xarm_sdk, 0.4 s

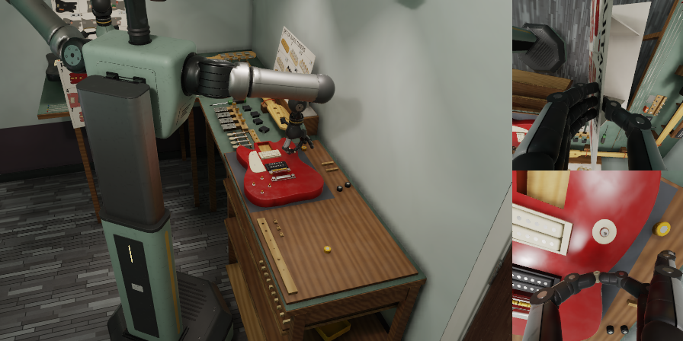R 502 -394 75, 1 0 -100, 86 -51 1, 3, tips 0 -12 128, 23 92 138, 0 9 130, -23 90 139. L 434 413 401, 5 5 -100, 72 69 8, 0, tips 0 9 144, 23 -6 146, 0 -6 146, -23 -6 145. Base. Camera -1059 -747 1122, 77 26 -59, 33 -94 2
right.set_servo_cartesian([502.3, -394.2, 74.8, 179.4, -0.1, 59.5])
right.set_gripper_position(23)
right.move_thumb(0.0, -11.7, 128.4)
right.move_index(23.0, 91.9, 138.0)
right.move_middle(0.0, 9.4, 130.1)
right.move_ring(-23.0, 89.9, 138.8)
left.set_servo_cartesian([433.6, 413.4, 401.2, 175.7, 0.1, 134.2])
left.set_gripper_position(0)
left.move_thumb(0.0, 9.1, 143.8)
left.move_index(23.0, -6.4, 145.8)
left.move_middle(0.0, -6.1, 145.6)
left.move_ring(-23.0, -5.8, 145.5)
base.move(0.0, 0.0, 0.0)

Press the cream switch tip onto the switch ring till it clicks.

right.set_servo_cartesian([502.3, -394.3, 63.1, 179.4, -0.1, 59.5])
right.set_gripper_position(0)
right.move_thumb(0.0, -9.9, 127.1)
right.move_index(23.0, 95.2, 135.5)
right.move_middle(0.0, 7.4, 129.1)
right.move_ring(-23.0, 89.3, 139.4)
left.set_servo_cartesian([433.9, 413.1, 402.1, 175.6, 0.1, 134.2])
left.move_thumb(0.0, -12.7, 130.9)
left.move_index(23.0, 6.8, 139.6)
left.move_middle(0.0, 6.9, 138.7)
left.move_ring(-23.0, 9.0, 137.6)
base.move(-0.1, 0.0, 0.0)
